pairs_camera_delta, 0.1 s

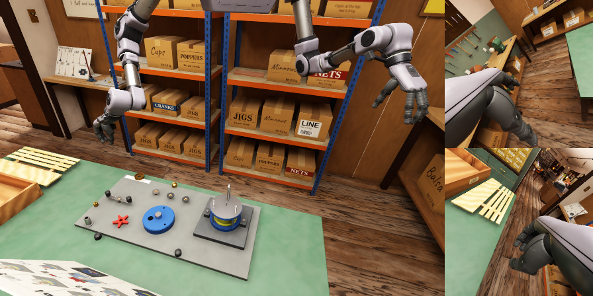R -482 -30 927, -4 84 55, -89 -27 35, 24, tips 15 27 125, 22 67 125, 5 66 125, -11 40 67, -27 37 60. L 523 -111 680, -4 84 54, -32 -52 79, 96, tips 15 12 123, 26 -105 124, 5 -106 125, -16 -106 122, -40 -102 103. Base. Camera 612, 4 -84 -55

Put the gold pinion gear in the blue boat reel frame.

R: position x=-1 y=-1 z=+0 grip=-1 thumb thumb_x=+0 thumb_y=+0 thumb_z=+0 index index_x=+0 index_y=+0 index_z=+0 ring ring_x=+0 ring_y=+1 ring_z=-1 little little_x=+0 little_y=+0 little_z=+0 | L: position x=-1 y=+1 z=+0 rotation rx=+0.2 ry=+0.0 rz=-0.1 | base forward=-23 left=-26 turn_left=+6.2
